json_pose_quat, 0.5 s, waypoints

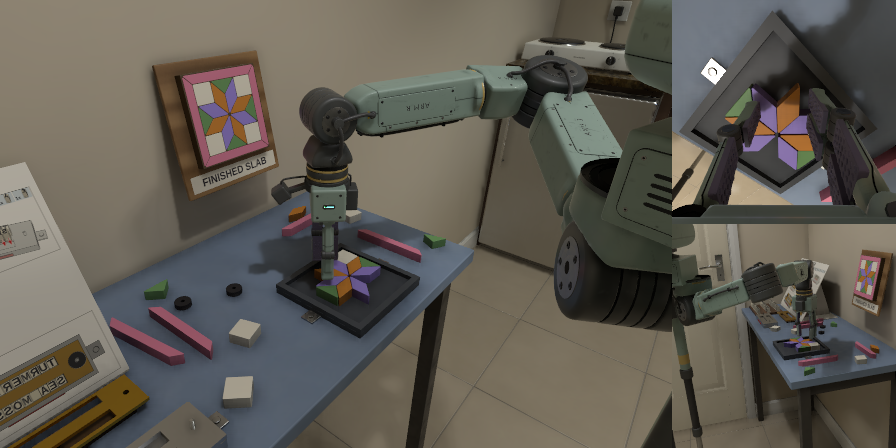R 611 118 57, 0 0 -100, 87 -50 0, 47. Base. Camera 71 487 486, 71 -51 -48, -58 -82 2
{"arm": {"position": [0.611, 0.118, 0.057], "rotation": [0.000, -0.866, -0.499, 0.000], "gripper": 0.047}, "base": [0.000, 0.000, 0.000]}

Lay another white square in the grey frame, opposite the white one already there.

{"arm": {"position": [0.579, 0.269, 0.057], "rotation": [-0.001, -0.947, -0.320, 0.002]}}
